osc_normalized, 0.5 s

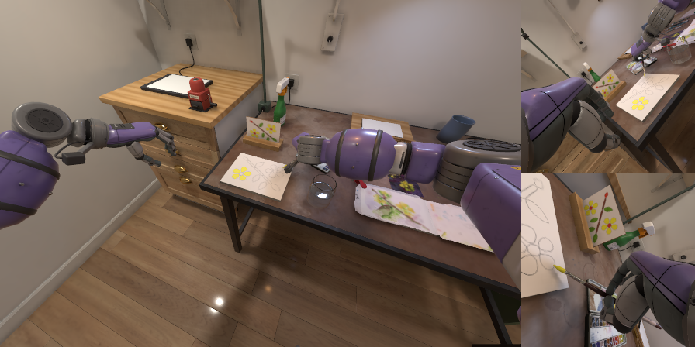R 632 -334 74, 18 -51 -84, 98 4 19, 0, tips 17 37 106, 19 54 108, 6 45 63, -10 43 56. L 619 131 189, 13 -25 -96, -45 85 -28, 32, tips 15 -23 124, 21 -70 126, 4 -70 125, -13 -71 122. Base. Camera 176 -22 522, 66 -19 -72, -28 -96 0

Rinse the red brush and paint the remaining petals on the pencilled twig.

[0.030, -0.011, -0.068, 0.000, 0.000, 0.000, 1.00, 0.000, 0.000, 0.000, 0.000, 0.000, 0.000, 0.000, 0.000, 0.000, 0.000, 0.000, 0.000, 0.000, 0.000, 0.000, 0.000, 0.000, 0.000, 0.34, 0.000, 0.000, 0.000, 0.000, 0.000, 0.000, 0.000, 0.000, 0.000, 0.000, 0.000, 0.000, 0.000, 0.000, 0.000]
